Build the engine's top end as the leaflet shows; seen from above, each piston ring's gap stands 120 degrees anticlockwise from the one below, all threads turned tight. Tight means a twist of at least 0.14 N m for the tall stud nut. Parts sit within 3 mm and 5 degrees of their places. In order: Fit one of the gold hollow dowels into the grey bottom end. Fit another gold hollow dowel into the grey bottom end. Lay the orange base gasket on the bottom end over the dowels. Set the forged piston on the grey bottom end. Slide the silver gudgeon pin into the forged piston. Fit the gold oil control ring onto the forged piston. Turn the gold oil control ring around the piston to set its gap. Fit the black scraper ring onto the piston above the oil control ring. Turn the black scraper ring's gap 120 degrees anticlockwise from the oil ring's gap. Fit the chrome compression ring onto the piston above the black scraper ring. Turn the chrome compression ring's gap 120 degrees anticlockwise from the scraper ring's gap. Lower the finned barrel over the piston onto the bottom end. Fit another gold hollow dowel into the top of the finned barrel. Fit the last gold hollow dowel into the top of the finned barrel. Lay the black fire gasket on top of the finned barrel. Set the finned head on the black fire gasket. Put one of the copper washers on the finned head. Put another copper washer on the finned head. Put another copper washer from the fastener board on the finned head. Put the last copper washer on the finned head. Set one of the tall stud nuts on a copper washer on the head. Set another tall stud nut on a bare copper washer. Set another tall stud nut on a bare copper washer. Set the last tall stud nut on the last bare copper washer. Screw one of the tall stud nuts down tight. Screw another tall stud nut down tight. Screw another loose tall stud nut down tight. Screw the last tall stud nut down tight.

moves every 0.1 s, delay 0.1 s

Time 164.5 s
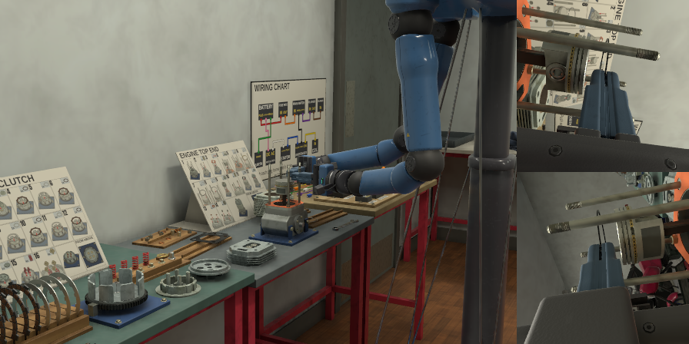C509 R523587782444499417500600498001e622560797 L525587771417499555501400500001e605561670

R500500505501502501500 L502501495500499501500
R501501505501503502500 L502503495500500502500
R501503505500503504500 L502504494500500503500
R501503506500502505500 L502504494500499504500
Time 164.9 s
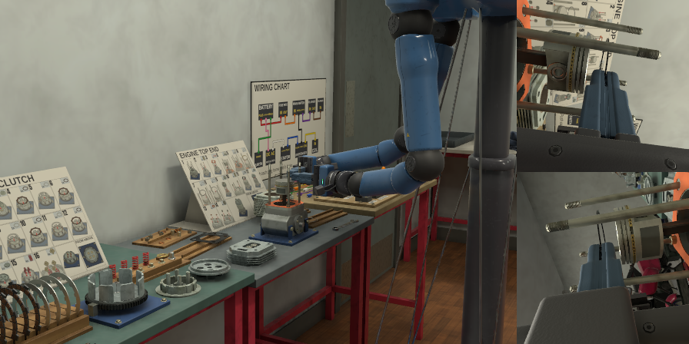C509 R523588782444498417498600499001e623560796 L525588771417498556502400500001e605561670

R501503506500502504500 L502504495500499504500
R500503506499502503500 L502504495500499503500
R500503506499501503500 L502504495499498503500
R500502506500501503500 L501503495499498503500
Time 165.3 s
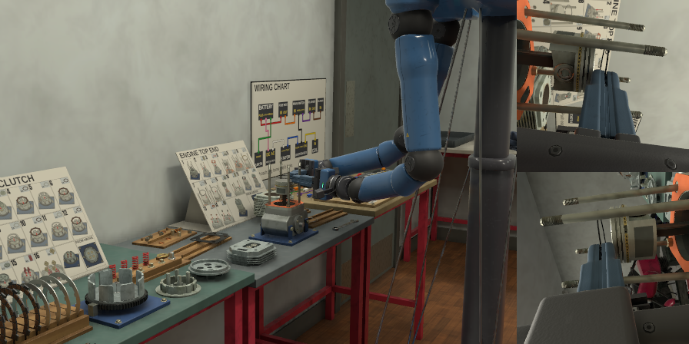C509 R524589782443494418493600498001e622560797 L526589771418494557508400501001e605561671

R499502506500502503500 L501504495500499503500
R499503505500502503500 L501504495500499503500
R499503505500501503500 L501504494500498503500
R499503505500501503500 L500504494500498503500
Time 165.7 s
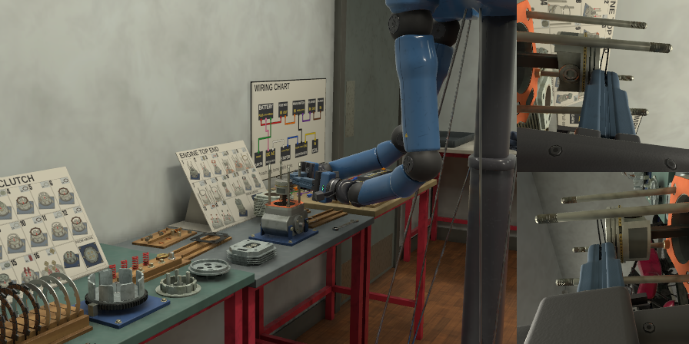C509 R524591782444491418488599497001e620559798 L526591771418491557512401502001e604561672

R499503506500502503500 L500504495
R499503506 L501504495500499502500
R499502506500501501500 L501503495
R499501506
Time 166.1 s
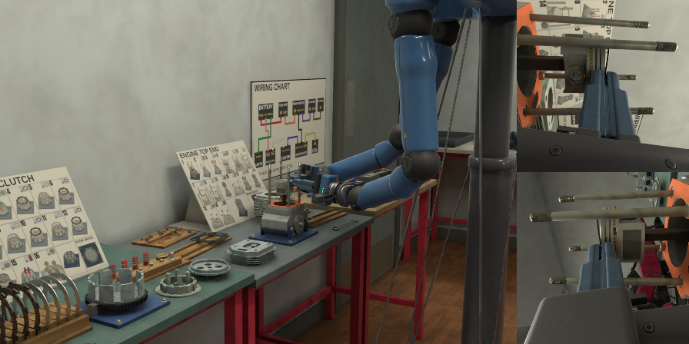C509 R524592782444489418485599497001e618559799 L526592771418488557516401502001e603561674

R499500505500502501500 L500501494
R498500505 L499501494
R497500505 L498501494
R496500505 L498501494
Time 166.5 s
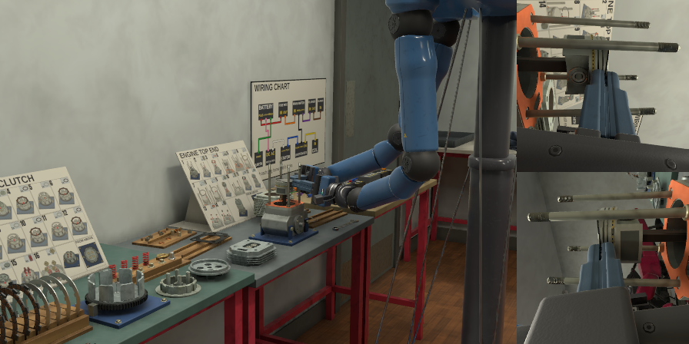C509 R524593782444488418484599497001e617558799 L526593771418488557516401502001e604561674

R496500505500501500500 L498501494
L499500494500498500500
R498499505500502499500 L499500494500498499500
R498498505501502497500 L500499494501498497500
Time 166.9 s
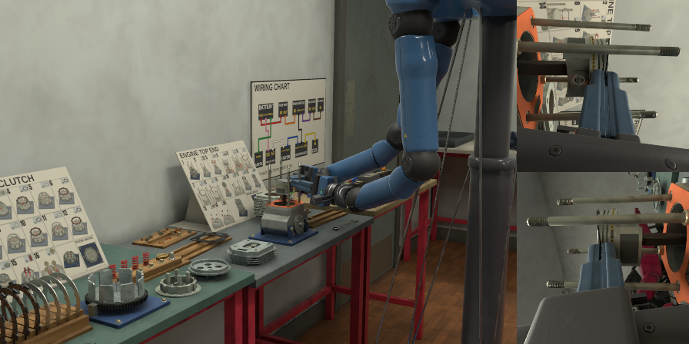C509 R523593782444488418484599496001e616558799 L525593771419488557516401502001e604561674

R498496505501501495500 L500497494502498495500
R498495505501501493500 L500496494502498493500
R499495506502502492500 L500496495502499492500
R499495506502502491500 L501496495502499492500
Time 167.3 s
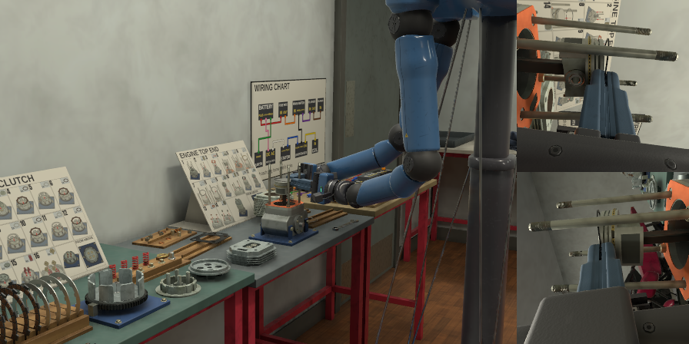C509 R522592782444492418490599497001e619559798 L525592771418492556510401501001e604561672

R499496506502502492500 L501497494502498492500
R499497506502502493500 L501499495501498492500
R499499506501502493500 L500500495501498493500
R499500506501502494500 L500501494501499494500
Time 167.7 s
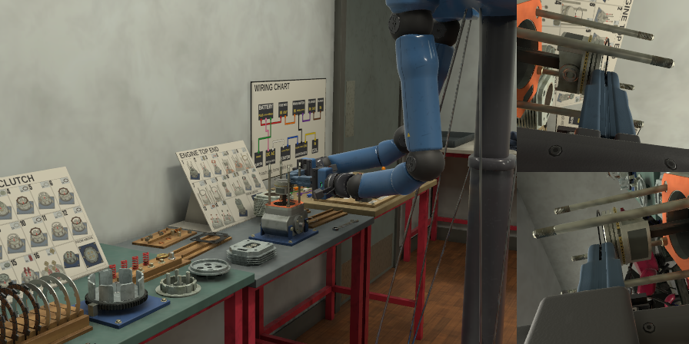C509 R522590782443502418502600500001e622560796 L524590771417501556498400499001e605561670

R499500505501501497500
R499500505 L501501494500498499500
R499501506 L501502495
hold
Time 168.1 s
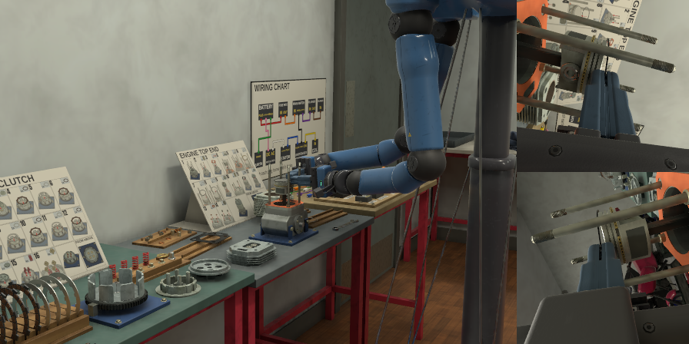C509 R522590782444506418509600501001e623560796 L524590771418506557491400498001e606560669

R499501506 L500502495
R499502505 L501503494
L501503494
R499501505
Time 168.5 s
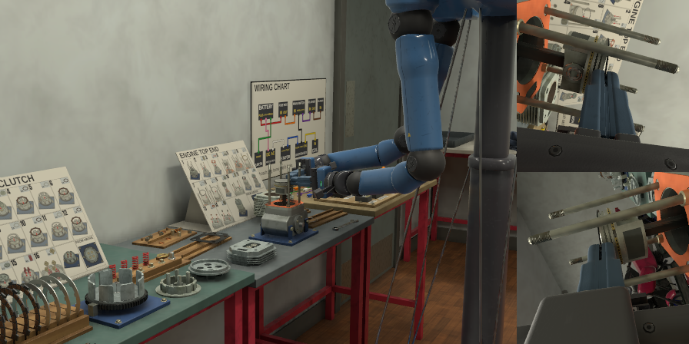C509 R522591782444506418509600501001e622560796 L524591771418506556491400498001e606560670

R499501506 L500503495
R499502506 L500503495
R499502505 L501503494
L501503494
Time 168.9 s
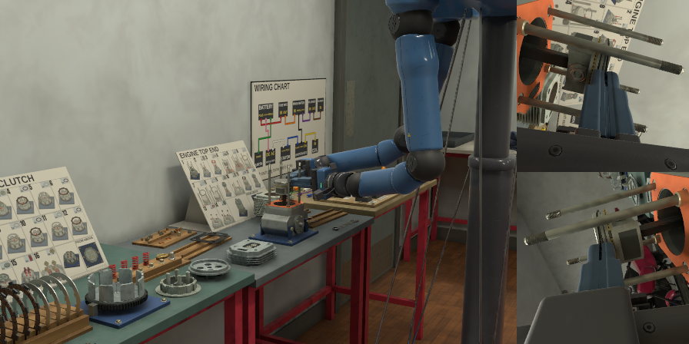C509 R522592782444506418509600501001e622560796 L524592771418506556491400498001e606561670

R499501506
R499502506500502502500 L501503495500499501500
R499502506500502503500 L500503495500498503500
R499502505500502504500 L500503494499498504500
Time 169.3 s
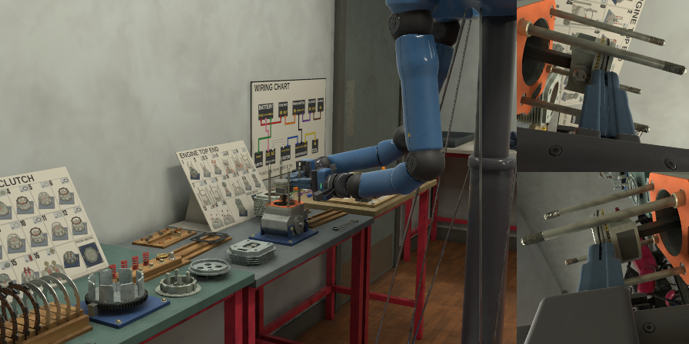C509 R522593782444505418508600501001e622560797 L525593771418506557492400498001e605561670

R499502505500502505500 L500503494499498505500
R499503505500502505500 L500504494499498505500
R499503505500501503500 L500503494499498503500
hold
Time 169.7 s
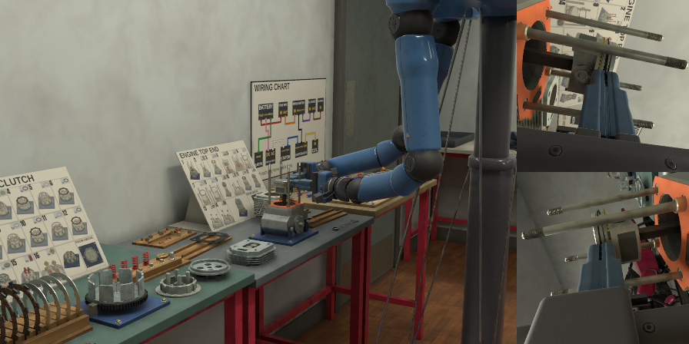C509 R523593782443500418500600499001e621559797 L525593771417500556500400499001e605561672

L500502493
hold
hold
R498503504499502500500 L500503493498498501500
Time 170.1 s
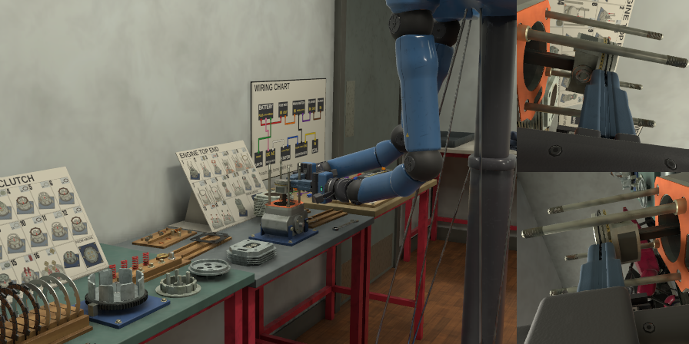C509 R523593782443499418499600499001e620559798 L525593771417499556500400499001e605561672

R498504504498502500500 L500504493497498501500
hold
R499504503
L500503495499499500500
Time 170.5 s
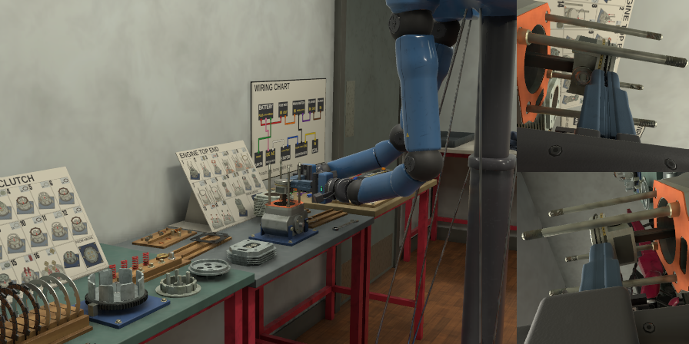C509 R522594783442497418499600497000e619559798 L525593771417499556501400501001e605561672

hold
hold
L500500499500500500500
hold
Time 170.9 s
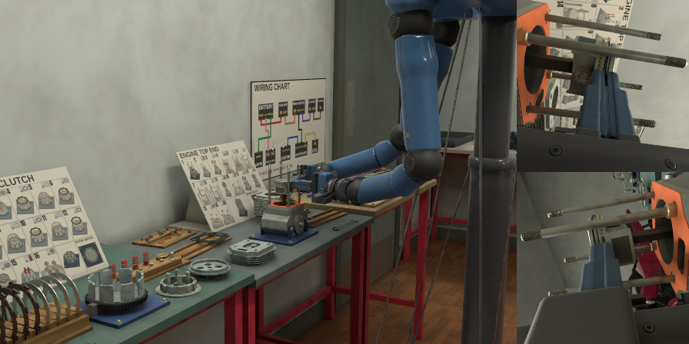C509 R522594783442497419499600497000e619559798 L525593770417499556502400501001e605561672

hold
hold
hold
R501491501500500500514
R502482502
